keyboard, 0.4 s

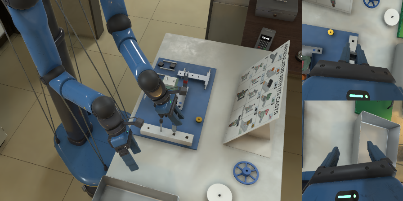R -79 995 529, 41 82 -39, -3 -42 -91, 86. L 85 1017 707, 50 85 -16, -30 0 -95, 20. Base. Camera 1157, -2 78 62, 100 2 0

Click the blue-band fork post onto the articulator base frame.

L> d19 f2 w87 x12
